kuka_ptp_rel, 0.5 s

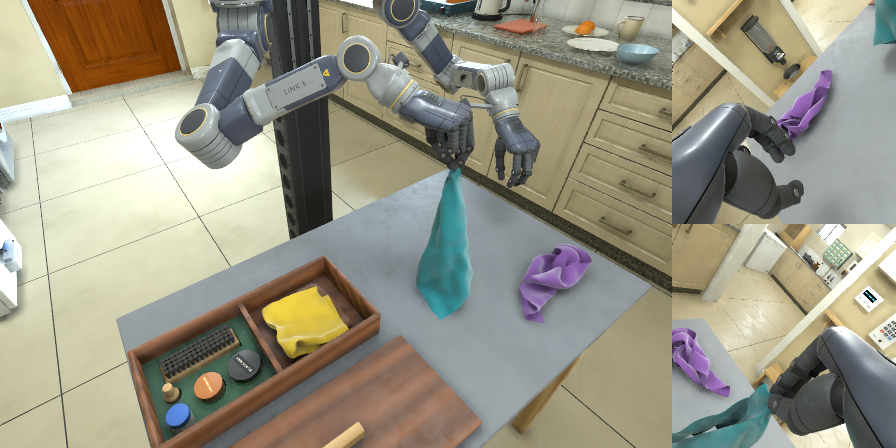R joints 36 68 -68 99 48 -60 24, 581 -46 310, 31 18 -93, 79 51 36, 0, tips 16 37 123, 18 48 125, 5 43 123, -10 43 56, -22 42 51. L joints 71 45 -84 104 37 -58 12, 525 224 142, 17 -5 -98, -95 26 -17, 26, tips 15 -26 124, 23 -67 125, 6 -67 125, -10 -40 66, -22 -39 59. Torso joints 635. Base. Camera 954 -519 654, -65 39 -65, 53 85 -3

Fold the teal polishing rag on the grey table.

R: PTP_REL {A1 -4.75, A2 1.65, A3 2.02, A4 11.53, A5 -17.11, A6 -12.20, A7 21.09}
L: GRIP(26.4)
